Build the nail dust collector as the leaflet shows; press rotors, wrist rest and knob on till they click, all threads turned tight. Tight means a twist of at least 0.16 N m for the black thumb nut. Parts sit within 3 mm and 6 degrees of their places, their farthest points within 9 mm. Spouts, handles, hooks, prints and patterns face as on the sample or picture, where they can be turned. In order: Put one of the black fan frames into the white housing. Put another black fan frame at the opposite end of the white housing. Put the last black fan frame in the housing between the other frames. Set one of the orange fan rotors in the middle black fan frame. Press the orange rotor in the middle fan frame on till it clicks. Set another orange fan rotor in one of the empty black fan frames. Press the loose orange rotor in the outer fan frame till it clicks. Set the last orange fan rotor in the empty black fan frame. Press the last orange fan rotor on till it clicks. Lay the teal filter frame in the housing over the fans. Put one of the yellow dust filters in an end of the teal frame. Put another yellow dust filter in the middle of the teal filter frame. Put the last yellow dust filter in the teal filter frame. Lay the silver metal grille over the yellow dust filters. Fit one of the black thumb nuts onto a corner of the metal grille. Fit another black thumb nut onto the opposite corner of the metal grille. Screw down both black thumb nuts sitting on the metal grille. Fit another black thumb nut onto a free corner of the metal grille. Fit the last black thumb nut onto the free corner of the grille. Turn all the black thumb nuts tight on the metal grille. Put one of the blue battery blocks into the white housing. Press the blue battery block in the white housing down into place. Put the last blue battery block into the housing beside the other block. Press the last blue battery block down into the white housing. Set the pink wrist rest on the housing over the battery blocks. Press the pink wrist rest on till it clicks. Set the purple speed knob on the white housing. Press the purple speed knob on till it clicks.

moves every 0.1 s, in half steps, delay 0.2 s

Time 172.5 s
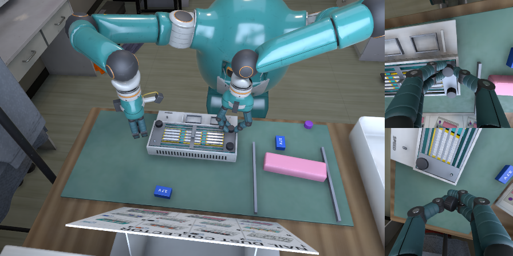C550 R455655376499600498530499405000t500491644i512507646m488506646e413607436 L525665387493600497595506469011t500515645i512488647m488486646e598577388

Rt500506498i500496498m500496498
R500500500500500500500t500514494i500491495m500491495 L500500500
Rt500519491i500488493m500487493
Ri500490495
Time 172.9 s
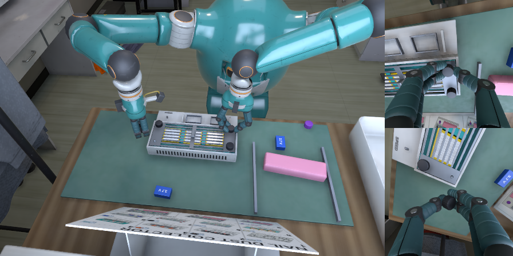C550 R455655376500600499531499405000t500492644i512504645m488503645e413607436 L525665387493600497595506469011t500515645i512488647m488486646e598577388

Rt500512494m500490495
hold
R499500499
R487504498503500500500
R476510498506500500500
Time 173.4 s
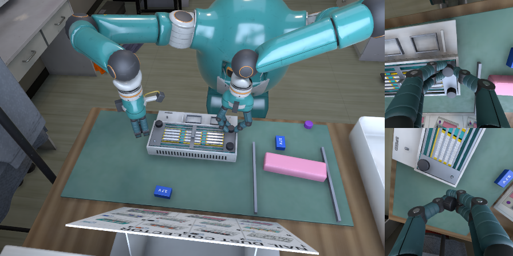C550 R455655376500600499531499405000t500496642i512503644m488502645e413607436 L525665387493600497595506469011t500515645i512488647m488486646e598577388

R463514496507500502500
R455518495506500503500
R452524495506500503500
R456528494507500502500
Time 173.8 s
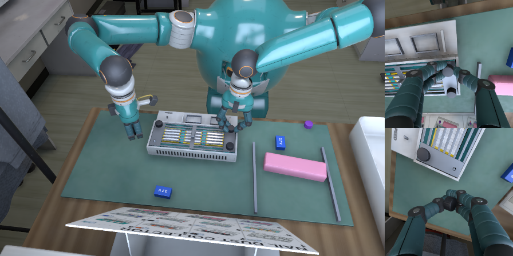C550 R448658375499600504531504405000t500496642i512503644m488502645e412608437 L525665387493600497595506469011t500515645i512488647m488486646e598577388

R465536494507500502500
R475544496506500503500
R485550498506500503500
R494548500506500503500
